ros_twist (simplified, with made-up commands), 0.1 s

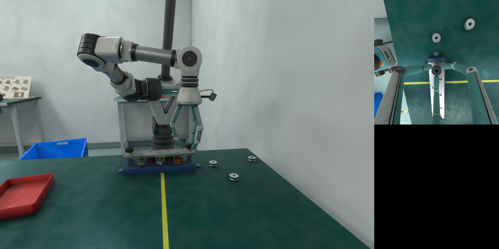R 661 -83 89, 0 0 -100, 70 -72 0, 30, tips 0 -20 200, 19 11 199, -19 11 199. Base. Camera 1295 -349 329, -90 37 -24, 38 93 0

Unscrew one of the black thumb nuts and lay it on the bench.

twist: {linear: {x: 0.000, y: 0.000, z: 0.000}, angular: {x: -0.02, y: 0.00, z: -0.48}}
gripper: {position: 0.022}
thumb: {thumb_x: 0.000, thumb_y: 0.029, thumb_z: 0.000}
index: {index_x: -0.018, index_y: -0.010, index_z: 0.000}
middle: {middle_x: 0.018, middle_y: -0.010, middle_z: 0.000}
cmd_vel: {linear: {x: 0.000, y: 0.000}, angular: {z: 0.00}}
